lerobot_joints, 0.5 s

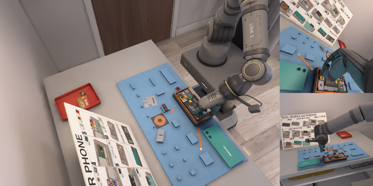R joints -57 11 2 106 -46 62 106, 373 301 893, 9 5 -99, 92 -40 6, 0, tips 15 30 91, 15 47 92, 6 38 53. Torso joints 410. Base. Camera 684 509 1490, -23 -54 -81, -89 45 -4
{"j1.pos": -57.0, "j2.pos": 10.7, "j3.pos": 1.8, "j4.pos": 105.8, "j5.pos": -46.2, "j6.pos": 61.6, "j7.pos": 106.0, "grip.pos": 0, "thumb_x.pos": 14.8, "thumb_y.pos": 30.5, "thumb_z.pos": 90.9, "index_x.pos": 15.4, "index_y.pos": 46.6, "index_z.pos": 92.4, "middle_x.pos": 5.5, "middle_y.pos": 37.6, "middle_z.pos": 52.8, "t1.pos": 409.7, "forward.pos": 0.0, "left.pos": 0.0, "turn_left.pos": 0.0}

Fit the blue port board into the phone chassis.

{"j1.pos": -60.2, "j2.pos": 18.8, "j3.pos": 1.4, "j4.pos": 95.8, "j5.pos": -40.4, "j6.pos": 80.7, "j7.pos": 123.7, "grip.pos": 0, "thumb_x.pos": 15.8, "thumb_y.pos": 39.4, "thumb_z.pos": 86.0, "index_x.pos": 17.0, "index_y.pos": 39.2, "index_z.pos": 87.7, "middle_x.pos": 5.5, "middle_y.pos": 37.7, "middle_z.pos": 52.7, "t1.pos": 409.7, "forward.pos": 0.1, "left.pos": -0.1, "turn_left.pos": 0.0}
